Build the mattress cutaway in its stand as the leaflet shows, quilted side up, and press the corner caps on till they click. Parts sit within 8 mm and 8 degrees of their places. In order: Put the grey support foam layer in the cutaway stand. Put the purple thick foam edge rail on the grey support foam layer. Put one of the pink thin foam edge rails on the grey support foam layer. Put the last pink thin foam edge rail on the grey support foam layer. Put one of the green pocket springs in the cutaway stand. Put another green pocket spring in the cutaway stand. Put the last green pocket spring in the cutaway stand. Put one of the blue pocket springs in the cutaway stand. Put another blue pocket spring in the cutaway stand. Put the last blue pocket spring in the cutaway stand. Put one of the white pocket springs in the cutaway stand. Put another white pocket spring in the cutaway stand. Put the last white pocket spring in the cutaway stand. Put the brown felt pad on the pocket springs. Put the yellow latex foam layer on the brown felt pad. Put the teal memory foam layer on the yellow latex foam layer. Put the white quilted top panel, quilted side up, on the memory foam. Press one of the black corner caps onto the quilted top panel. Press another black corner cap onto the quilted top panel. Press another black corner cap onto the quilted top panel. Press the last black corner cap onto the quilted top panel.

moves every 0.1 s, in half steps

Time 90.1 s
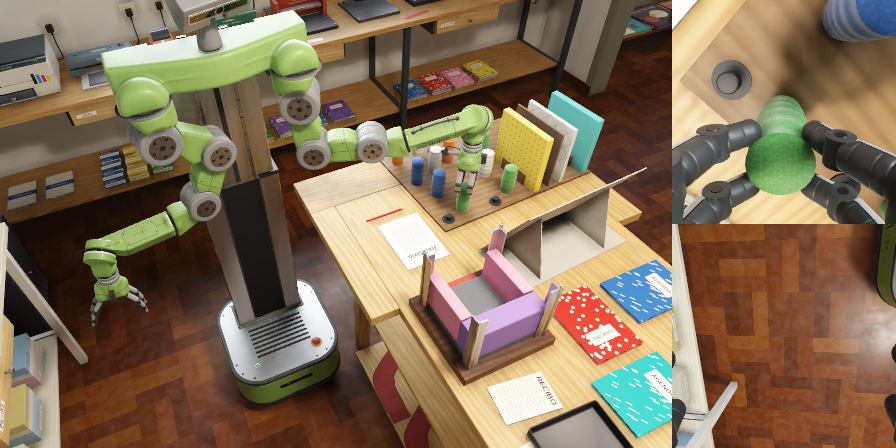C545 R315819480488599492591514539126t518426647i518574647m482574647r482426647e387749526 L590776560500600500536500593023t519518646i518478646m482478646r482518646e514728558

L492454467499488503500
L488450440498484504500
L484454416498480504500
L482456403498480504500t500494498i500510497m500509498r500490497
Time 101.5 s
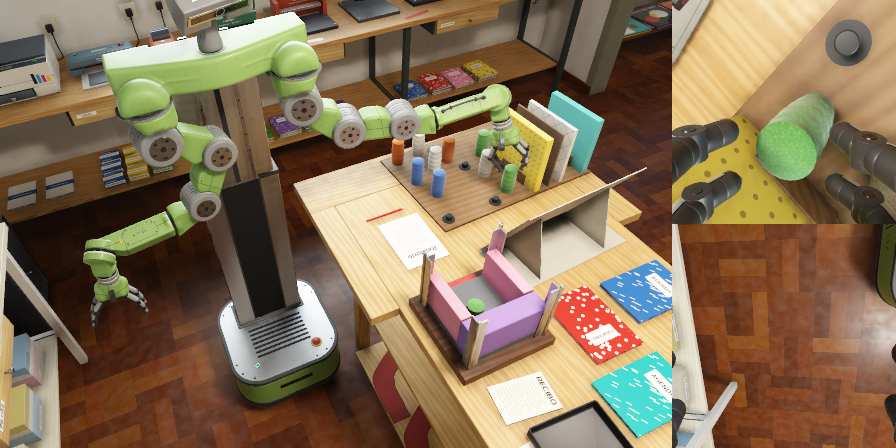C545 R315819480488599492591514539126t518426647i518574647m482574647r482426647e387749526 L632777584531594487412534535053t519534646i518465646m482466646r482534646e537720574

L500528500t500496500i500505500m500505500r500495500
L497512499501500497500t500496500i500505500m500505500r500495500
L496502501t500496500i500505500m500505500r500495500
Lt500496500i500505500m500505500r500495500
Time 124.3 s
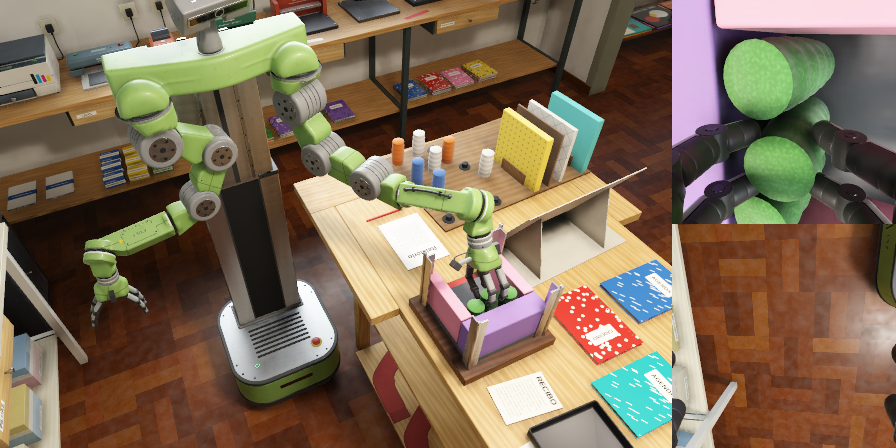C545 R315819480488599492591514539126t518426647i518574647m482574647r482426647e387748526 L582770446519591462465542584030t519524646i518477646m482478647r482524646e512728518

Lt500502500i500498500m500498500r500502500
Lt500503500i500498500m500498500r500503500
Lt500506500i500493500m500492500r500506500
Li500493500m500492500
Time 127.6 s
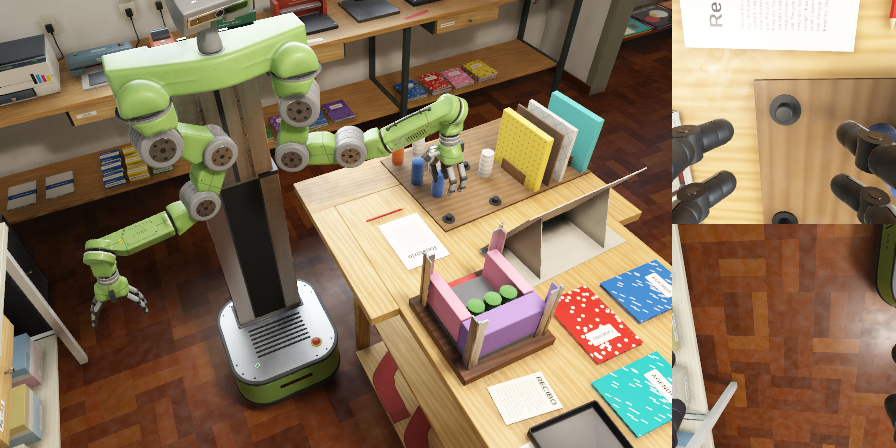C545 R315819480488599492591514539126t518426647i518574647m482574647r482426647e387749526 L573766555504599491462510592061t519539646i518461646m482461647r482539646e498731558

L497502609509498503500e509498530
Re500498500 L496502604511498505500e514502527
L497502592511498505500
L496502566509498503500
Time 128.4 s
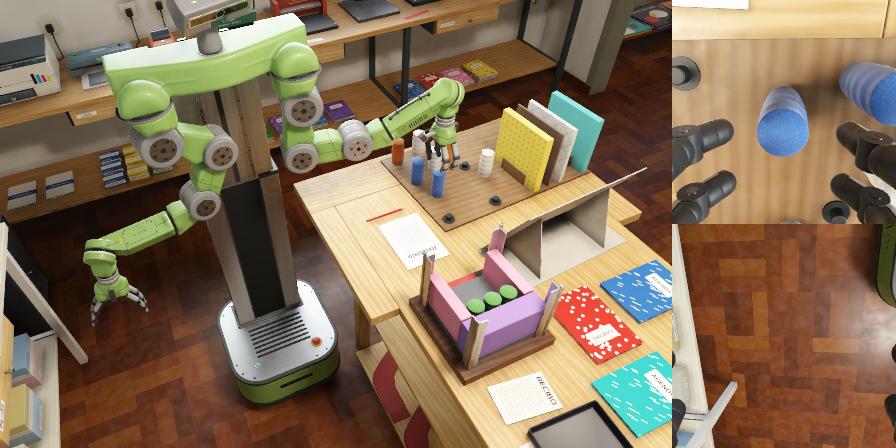C545 R315819480488599492591514539126t518426647i518574647m482574647r482426647e387748526 L572768582500600499460501592061t519539646i518461646m482461647r482539646e502731566

hold
hold
hold
Re499490498 L498510501t500495500i500505500m500505500r500495500
L500524500e493506497
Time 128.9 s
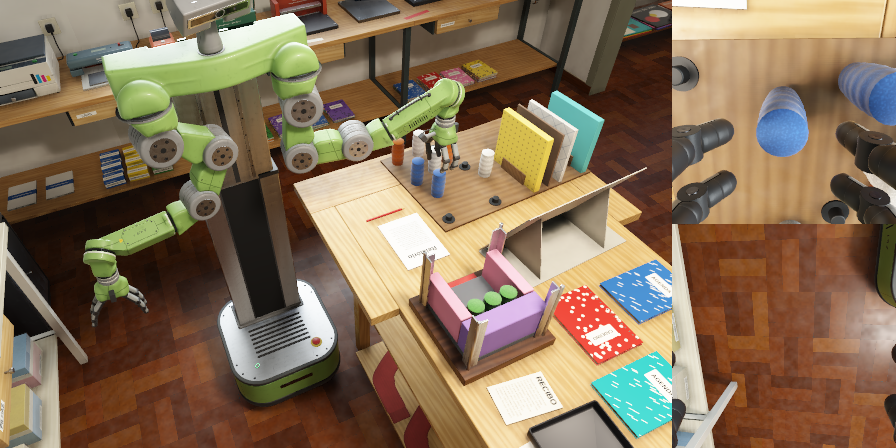C545 R315819480488599492591514539126t518426647i518574647m482574647r482426647e386748526 L572768582500600500460500592059t519538646i518462646m482462647r482538646e502731566

Re500488500 L499542498t500495500i500505500m500505500r500495500e491514497
Re500494500 L499550498t500495500i500505500m500505500r500495500e489522498
Re500496500 L497544499t500495500i500505500m500505500r500495500e492526498
Re500494500 L500528500501500497500t500495500i500505500m500505500r500495500e494518499
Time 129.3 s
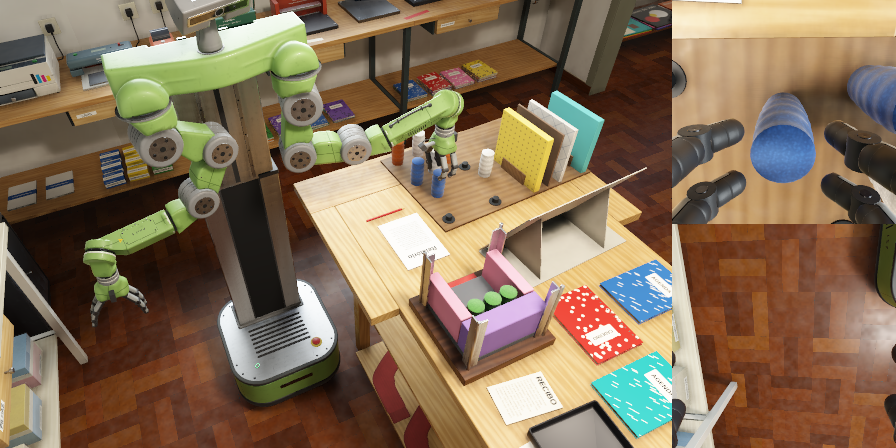C545 R315819480488599492591514539126t518426647i518574647m482574647r482426647e386746526 L572777582499600500460500592046t519531646i518469647m482469647r482532646e500735565

Lt500495500i500505500m500505500r500495500
L497504499t500495500i500505500m500505500r500495500
Lt500495500i500505500m500505500r500495500
Lt500495500i500505500m500505500r500496500
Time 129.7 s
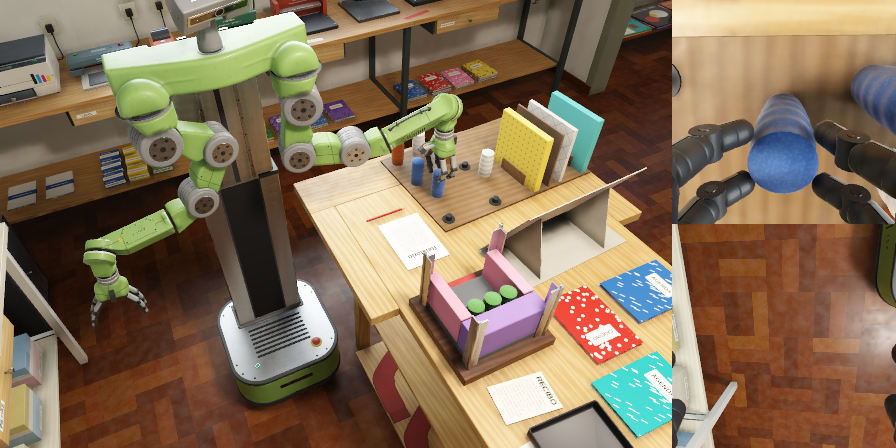C545 R315819480488599492591514539126t518426647i518574647m482574647r482426647e386745526 L573779582500600500460500592034t519524646i518474647m482474647r482526646e500736565

Lt500495500i500505500m500505500r500496500
Lt500495500i500505500m500505500r500496500
Lt500495500i500505500m500505500r500496500
Lt500501500i500500499m500501500r500496500
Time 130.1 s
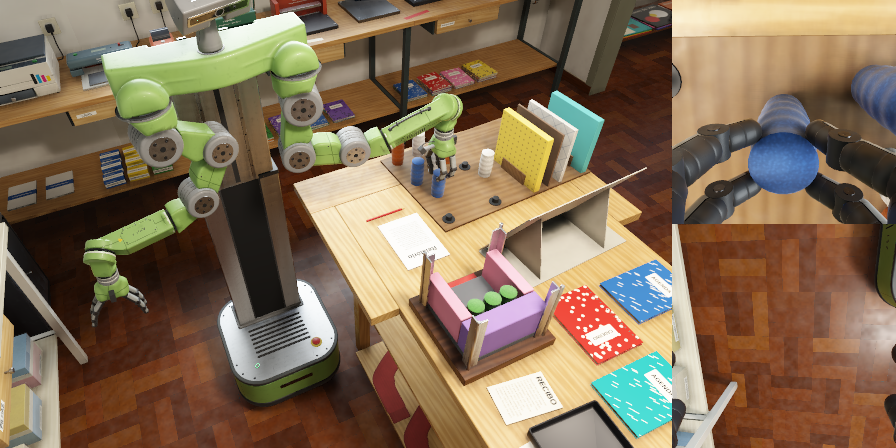C545 R315819480488599492591514539126t518426647i518574647m482574647r482426647e386745526 L573779582500600500460500592025t519520647i518479647m482479647r482521646e500736565

Li500500499r500496500
Lt500497499i500504499m500504499r500498500
Lt500492498i500509498m500510497r500493498
Lt500491498i500511497m500512496r500491497
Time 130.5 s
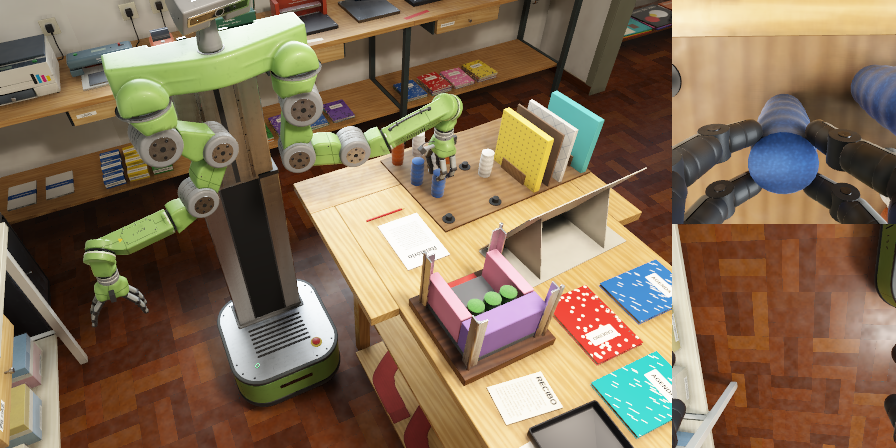C545 R315819480488599492591514539126t518426647i518574647m482574647r482426647e386745526 L573779582500600500460500592024t519520647i518479646m482480647r482520647e500736565

Lr500490496
Li500510497r500491497
hold
L499498498
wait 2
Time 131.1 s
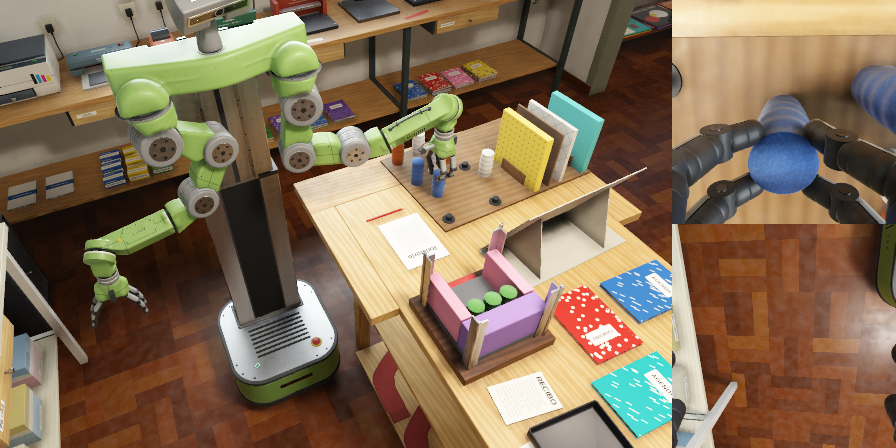C545 R315819480488599492591514539126t518426647i518574647m482574647r482426647e386745526 L573779582500600500460500592023t519519647i518480646m482480647r482519646e500736565

hold
L497486499
L497474499
L498470487498500501500
L500472468
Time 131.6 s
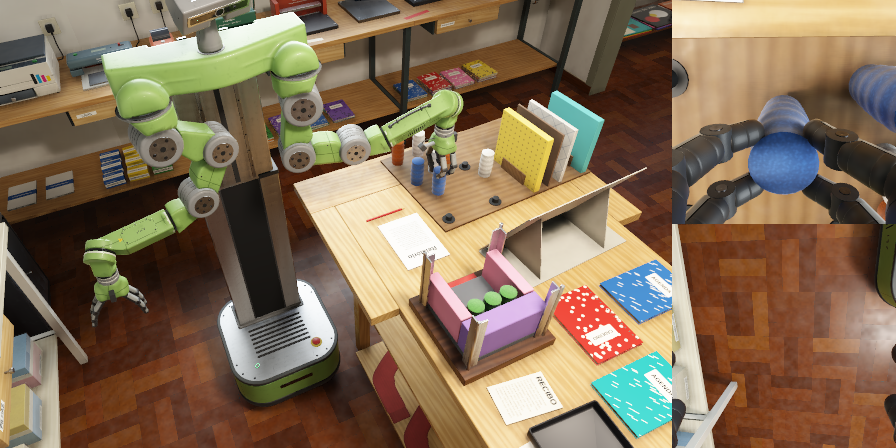C545 R315819480488599492591514539126t518426647i518574647m482574647r482426647e386745526 L573776582500600500460500592023t519519647i518480646m482480647r482519646e500733565

L505470441498500501500
L507470418497500502500
L505470402496502501500
L505472395
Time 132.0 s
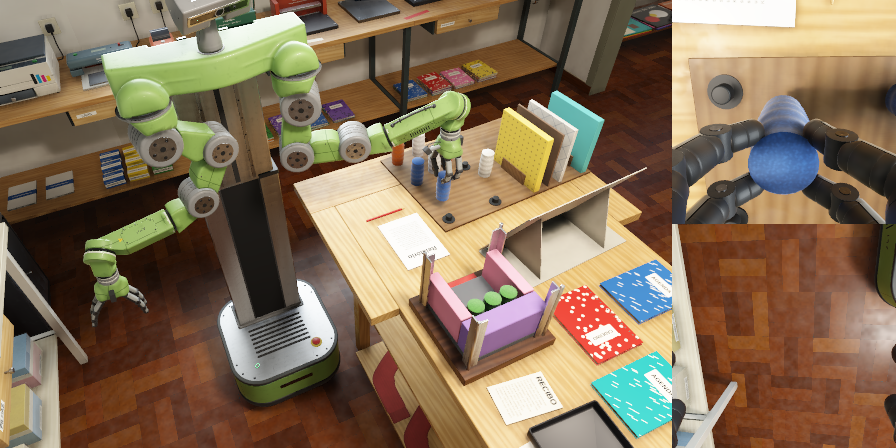C545 R315819480488599492591514539126t518426647i518574647m482574647r482426647e386745526 L574770566499600498460501592023t519519647i518480646m482480647r482519646e501728560

L504472393496500501500t499492497i500511497m500511497r500490497
L503472394496500501500t499493497i500510497m500510497r500492497
L501474395496500501500t499492497i500511497m500511497r500491497
L500474393494500499500t500493498i500510497m500510497r500492498
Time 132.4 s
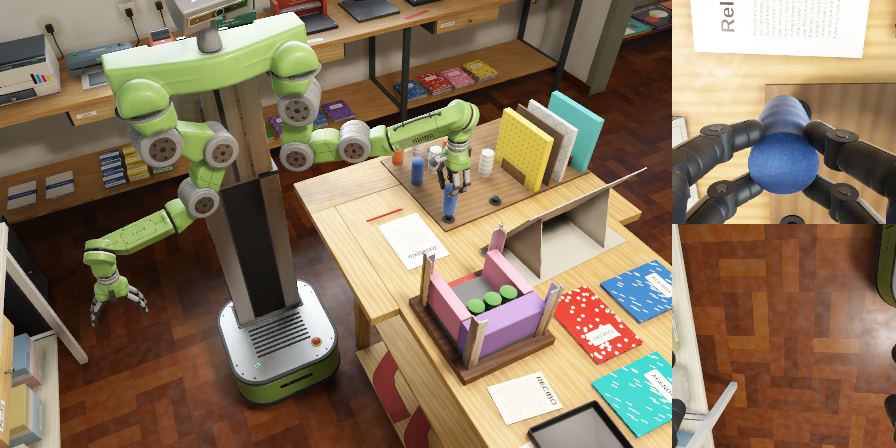C545 R315819480488599492591514539126t518426647i518574647m482574647r482426647e386745526 L575765543499600496461503592022t519519647i518480646m482480647r482519646e502723553

L498470395t500492497i500511496m500511496r500491497
L495470394494500499500t500493498i500510497m500510497r500492498
L494470395t499492497i500511496m500511497r500490497
L493470394496502501500i500510497m500510497r500491497
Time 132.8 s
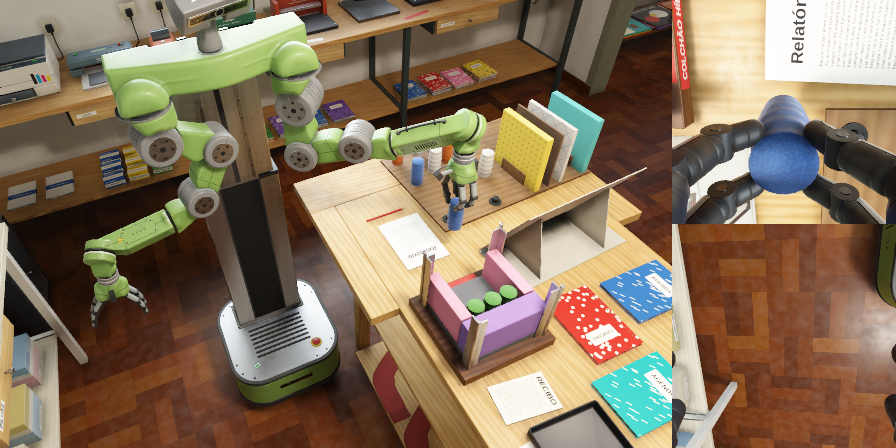C545 R315819480488599492591514539126t518426647i518574647m482574647r482426647e386745526 L575759521499600494460505592022t519519647i518481646m482481647r482519646e504717546

L491468395494502499500m500509497r500492497
L488468397494500499500m500510497r500491497
L486466398494500499500t500491497i500512496m500512496r500490497
L486466398494500499500i500513495m500513495r500489496
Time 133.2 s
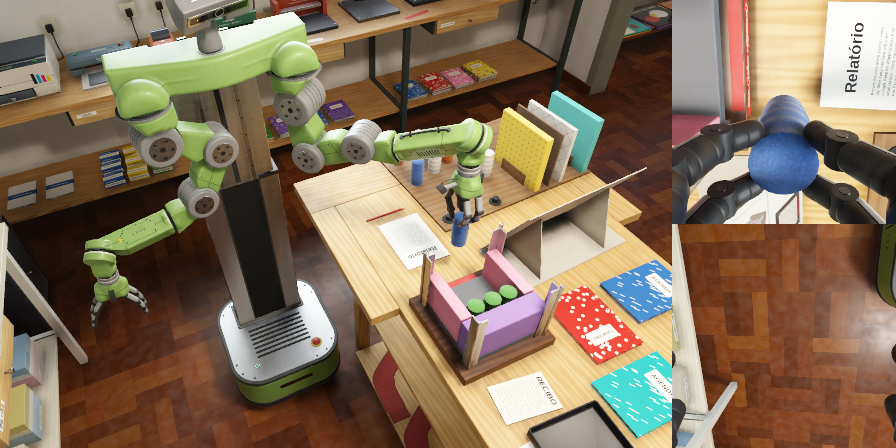C545 R315819480488599492591514539126t518426647i518574647m482574647r482426647e386745526 L574754502499600492461507592022t519519647i518480646m482480647r482519646e507712537

L485466396i500512496m500512496r500490497
L483466398494500499500t500490497i500513496m500513496r500489496
L482464399493500497500t499490496i500514495r500488496
L480464400493498497500
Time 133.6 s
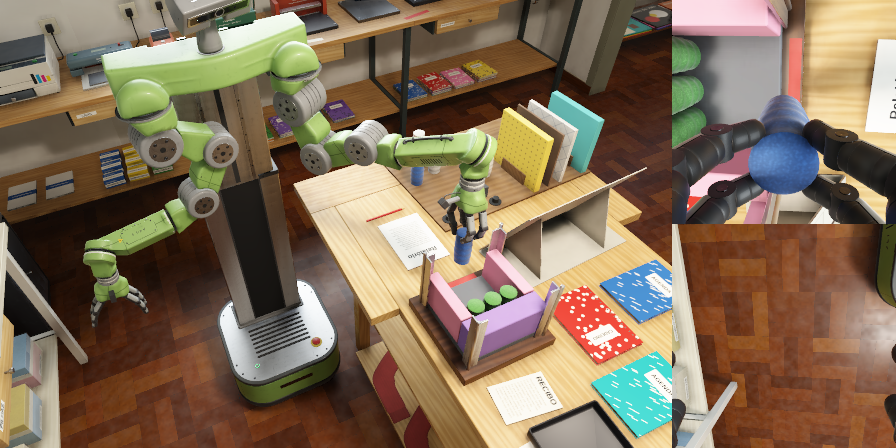C545 R315819480488599492591514539126t518426647i518574647m482574647r482426647e386745526 L571746477500599489461510591022t519518647i518481646m482481647r482519646e509705527

L480466407
L482470418494500499500
L487478439
L491486462496500498500
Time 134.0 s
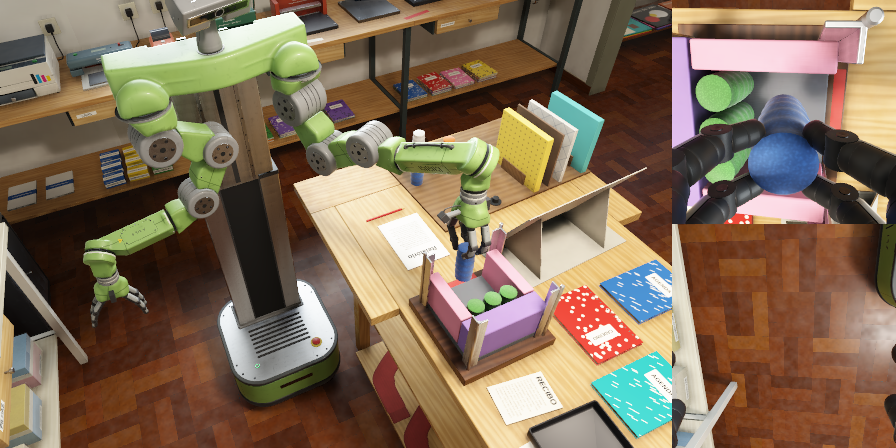C545 R315819480488599492591514539126t518426647i518574647m482574647r482426647e386745526 L567741460500599487461513591022t519518646i518481646m482481647r482519646e511699517

L496490483
Lt500493498i500510497m500509497r500492498
hold
L498500504
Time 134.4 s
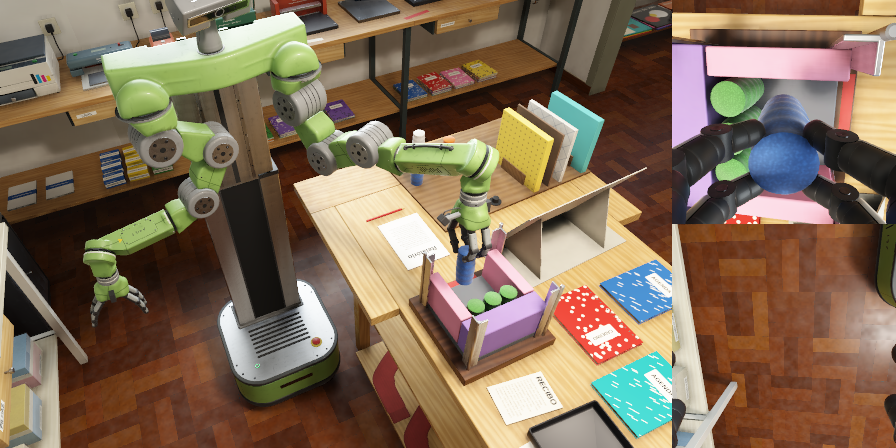C545 R315819480488599492591514539126t518426647i518574647m482574647r482426647e386745526 L567740458501599486460514591022t519519646i518481646m482481647r482519646e511699516

hold
hold
L498508501
Re500498500 L499522503e502526499
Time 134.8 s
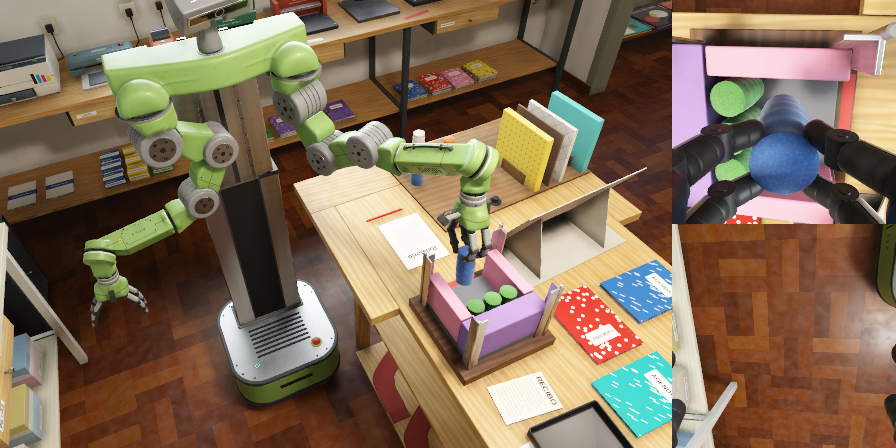C545 R315819480488599492591514539126t518426647i518574647m482574647r482426647e386745526 L567740458501599485460514591022t519519647i518481646m482481647r482519646e511699516

L498546504
L498566504
L499582503
L499586503
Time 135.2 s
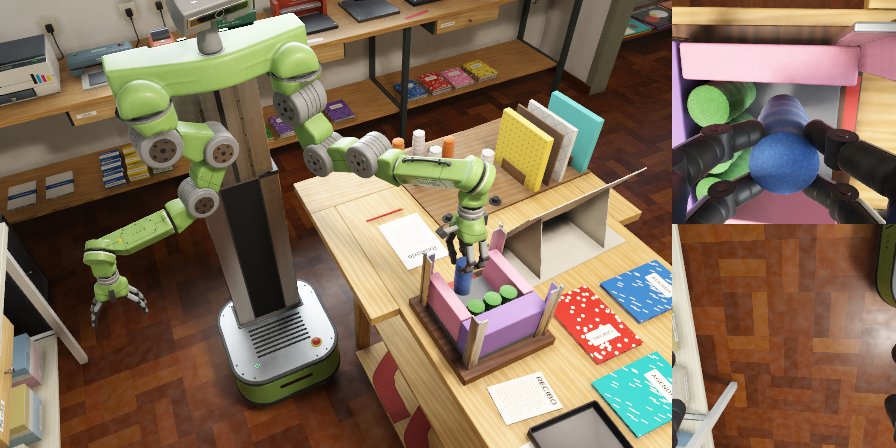C545 R315819480488599492591514539126t518426647i518574647m482574647r482426647e386745526 L567753458501599486461514591022t519519647i518481646m482481647r482519647e510709517

L499574498
L497554492t499491497i500512496m500511497r500490497
L496536483500502500500t499492497i500510496m500510497r500491497
L496524476m500509497r500492497
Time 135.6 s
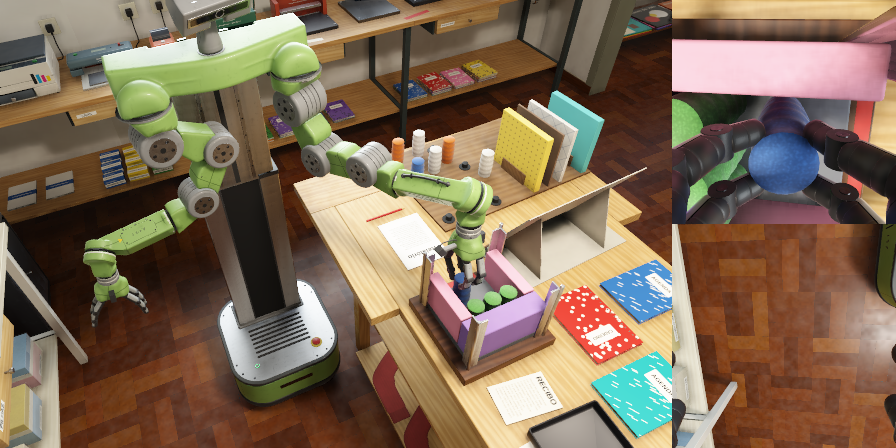C545 R315819480488599492591514539126t518426647i518574647m482574647r482426647e386745526 L567766456501599486461513591022t519519647i518481646m482481647r482519646e510716516

L498514479r500491497
L497508485m500510497
Li500510497m500509497r500492497
hold
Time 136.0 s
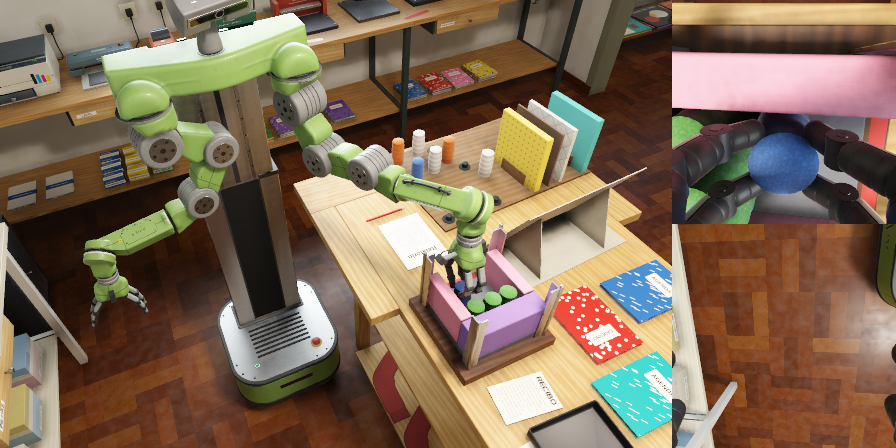C545 R315819480488599492591514539126t518426647i518574647m482574647r482426647e386745526 L567768453501599486461513591022t519519646i518481646m482480647r482519646e511716514

hold
Lr500492498
hold
Le502528499
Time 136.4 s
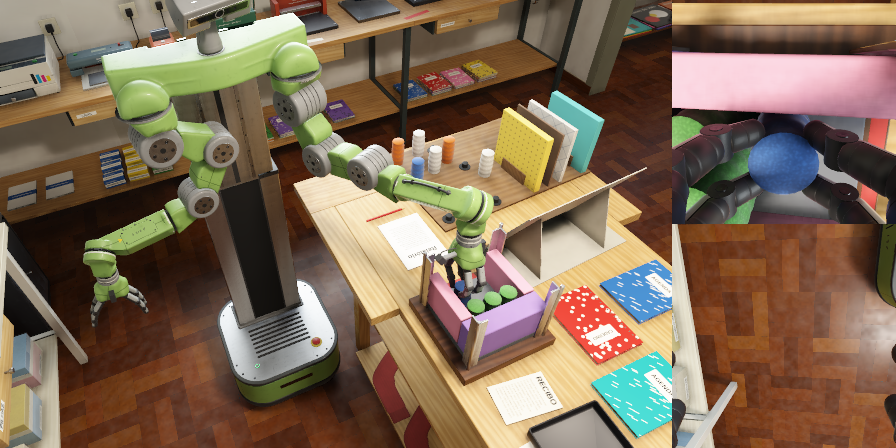C545 R315819480488599492591514539126t518426647i518574647m482574647r482426647e386745526 L567768453501599486461513591022t519519646i518480646m482480647r482519646e511716514

L498498504
hold
hold
hold
L498500501t500496499i500505499m500505499r500496499
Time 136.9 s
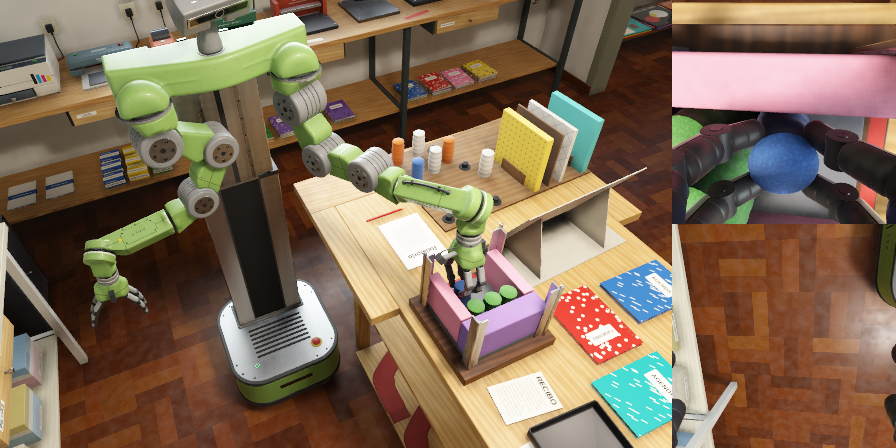C545 R315819480488599492591514539126t518426647i518574647m482574647r482426647e386745526 L567768453501599486461513591022t519519646i518480646m482480647r482519646e511718514

Lt500501500i500501500m500501500r500499500
Li500499500m500499500r500501500
Lt500501500i500498500m500498500r500502500
Lt500502500i500498500m500498500r500502500
Lt500503500i500497500m500497500r500503500
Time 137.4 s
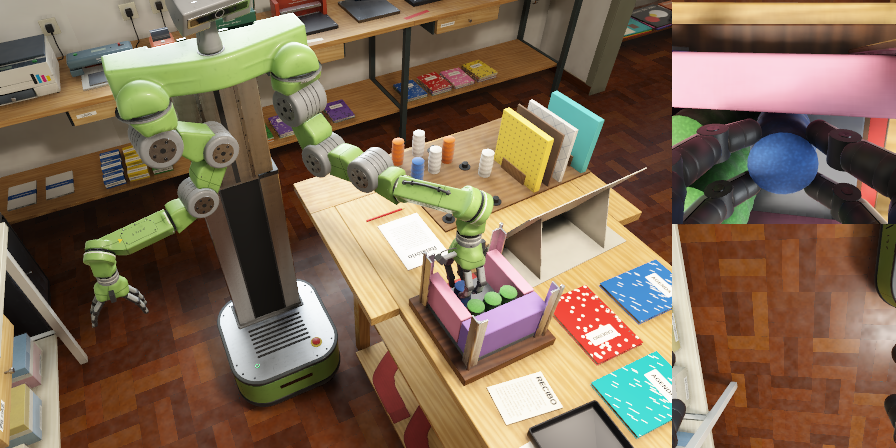C545 R315819480488599492591514539126t518426647i518574647m482574647r482426647e386745526 L567768453501599486461513591027t519521647i518478646m482478647r482521647e511718514

Lt500508500i500492500m500493500r500507500
Lt500506500i500492500m500493499
Li500495500m500496499r500504500
Li500499500m500499500
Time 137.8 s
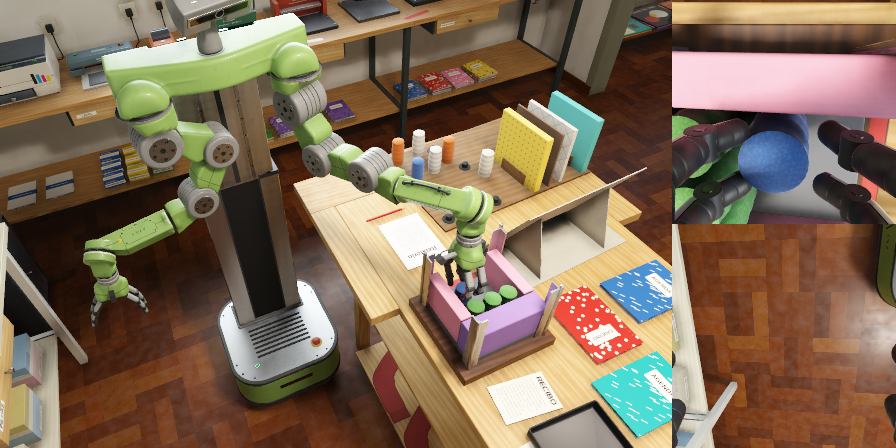C545 R315819480488599492591514539126t518426647i518574647m482574647r482426647e386745526 L567768453501599486461513591041t519528647i518470647m482472646r482528647e511718514

Li500502500
hold
Re500498500 Le502510499
hold
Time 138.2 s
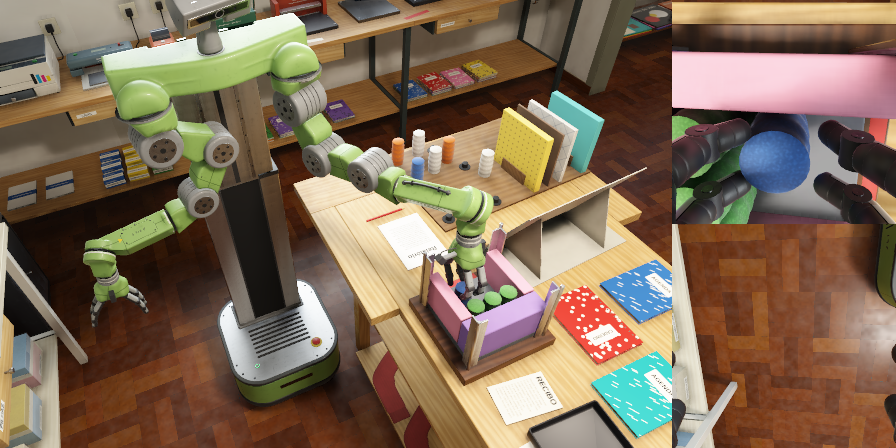C545 R315819480488599492591514539126t518426647i518574647m482574647r482426647e386745526 L567768453501599486461513591040t519528647i518472646m482471647r482528647e511718514

hold
hold
Re497488499 L497486502t500505500i500495500m500495500r500506500
L498472504t500511500i500489500m500490500r500511500
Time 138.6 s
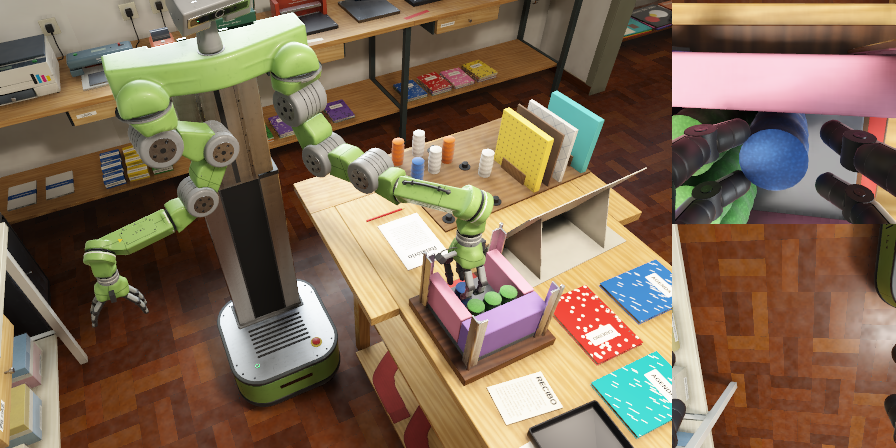C545 R315819480488599492591514539126t518426647i518574647m482574647r482426647e386744526 L567767453501599486461513591045t519531647i518470647m482469647r482531647e511718514

L497464507m500490500
L497468514502498499500
L498472533
L498484557502500496500
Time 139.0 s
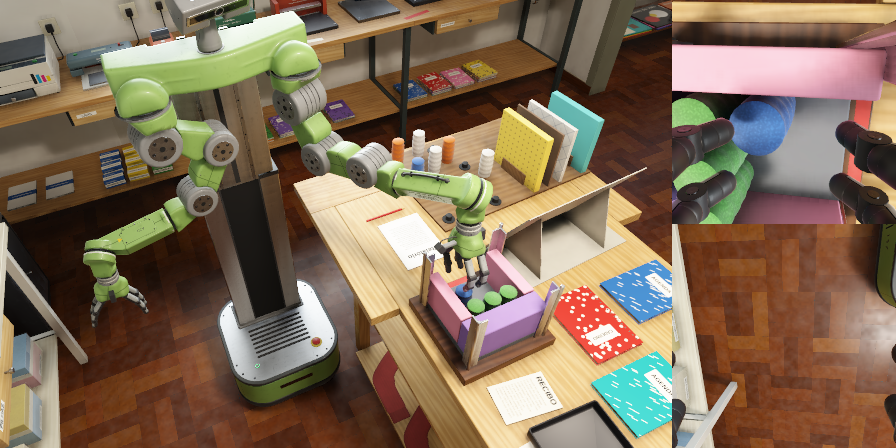C545 R315819480488599492591514539126t518426647i518574647m482574647r482426647e386743526 L567761458502599486461513591061t519539647i518462646m482461647r482538647e510715516

L497494584r500501500
L497498602502500496500
L496502612505500497500
L496506612505500497500
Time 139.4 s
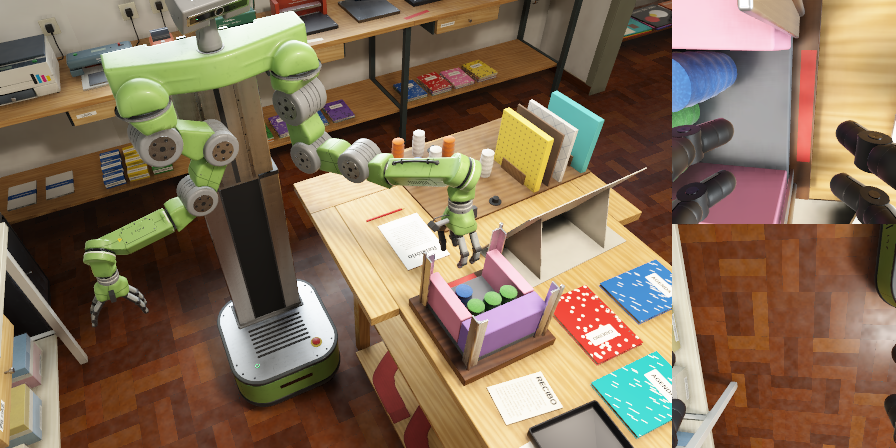C545 R315819480488599492591514539126t518426647i518574647m482574647r482426647e386743526 L567761478505599488461513591061t519539647i518462646m482461647r482539647e504720527

L497508613506500498500
L497508613506500498500
L495508613508500497500
L495510613508500497500
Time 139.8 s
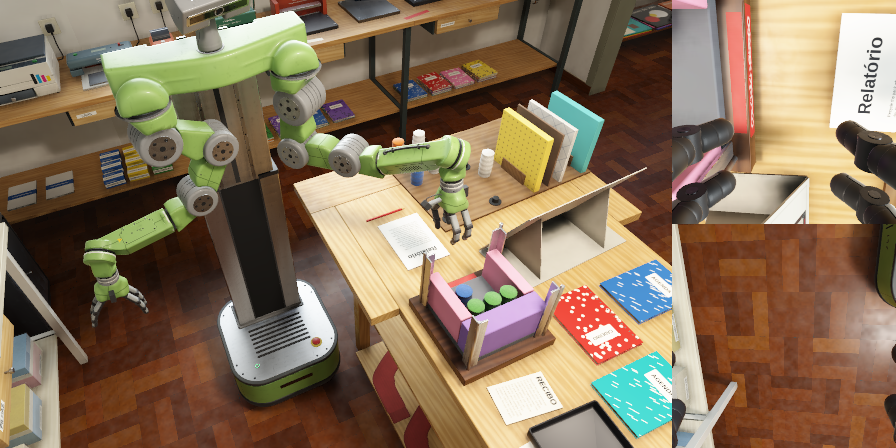C545 R315819480488599492591514539126t518426647i518574647m482574647r482426647e386743526 L566763501508599491462511592061t519539647i518462646m482461647r482539647e498724539

L494510615506500498500
L493508614506500498500
L493508614506500498500
L493508614506500498500
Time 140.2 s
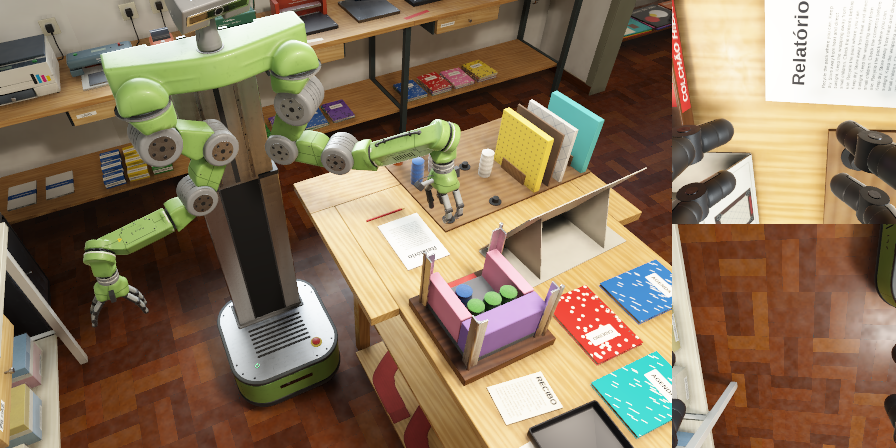C545 R315819480488599492591514539126t518426647i518574647m482574647r482426647e386743526 L565764524510599494462509592061t519539647i518462646m482461647r482539647e491729548

L493510614506498498500
L492510612508498497500
L490508613
L487506613506500498500
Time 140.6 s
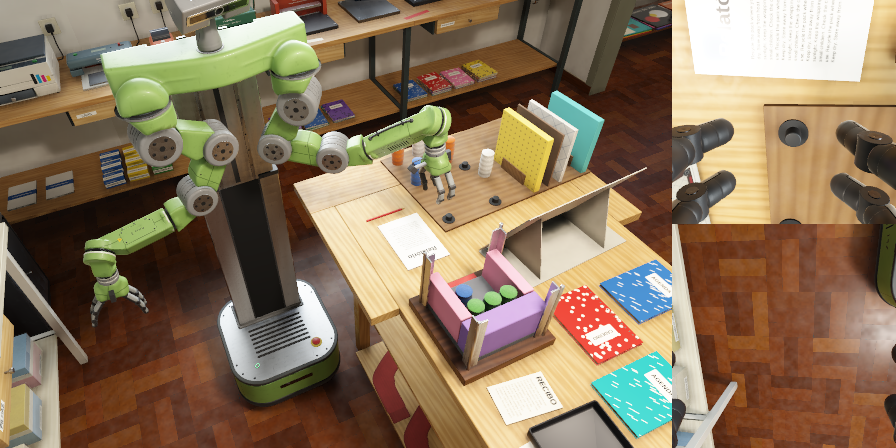C545 R315819480488599492591514539126t518426647i518574647m482574647r482426647e386743526 L564766544511599497461507592061t519539647i518462646m482461647r482539647e486733555

L487504613506498498500
L486504611506498498500
L486504611506498498500
L484502611506498498500
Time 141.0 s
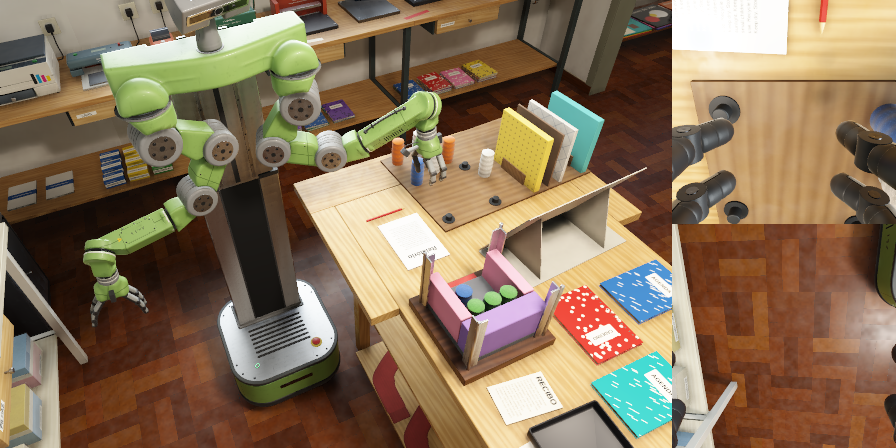C545 R315819480488599492591514539126t518426647i518574647m482574647r482426647e386743526 L561767570513599500460505592061t519539647i518462646m482461647r482539647e483735559

L484500611507498500500
L482500609507500500500
L482500602506500498500
L483498592506498498500
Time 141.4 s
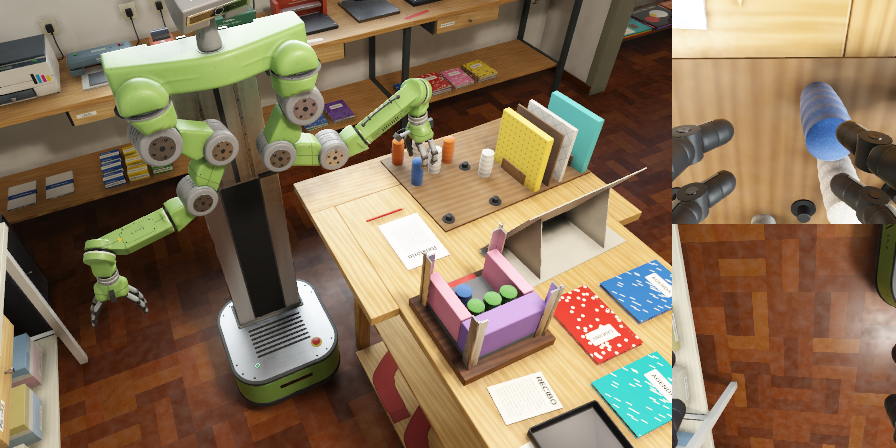C545 R315819480488599492591514539126t518426647i518574647m482574647r482426647e386743526 L557767591514599504460502592061t519539647i518462646m482461647r482539647e483736563

L487496567506498498500
L492498542
L496498519504500499500
hold
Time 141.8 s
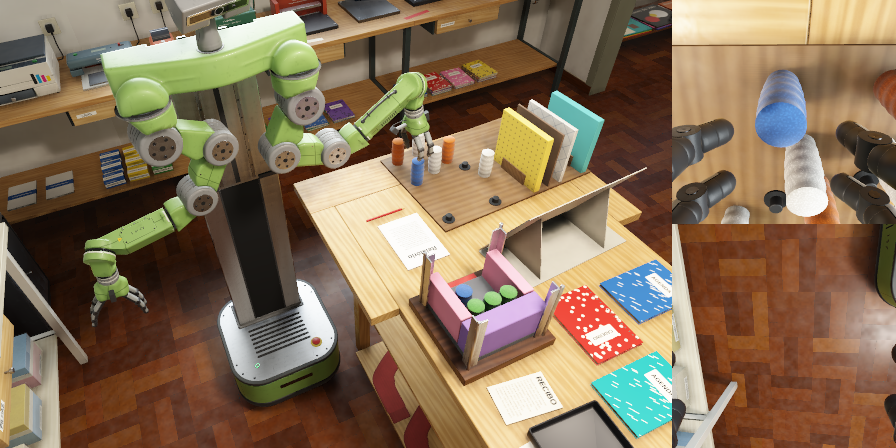C545 R315819480488599492591514539126t518426647i518574647m482574647r482426647e386743526 L556767599514599506460500592061t519539647i518462646m482461647r482539647e484737566

L499500498
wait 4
L499500498
hold
hold
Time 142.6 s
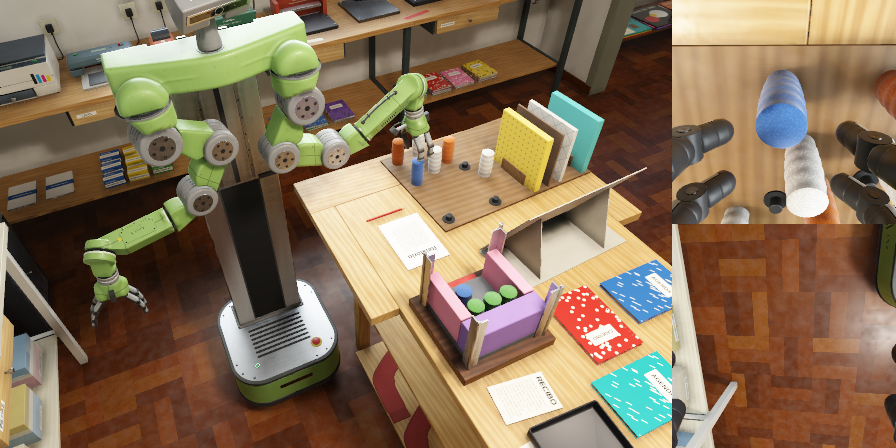C545 R315819480488599492591514539126t518426647i518574647m482574647r482426647e386743526 L556767599514599507460500591061t519539647i518462646m482461647r482539647e484737566

hold
L500504500498500504500t500495500i500505500m500505500r500495500
L502512499496500508500
L503524501493500515500t500495500i500505500m500505500r500495500
L506534501491502518500t500495500i500505500m500505500r500495500
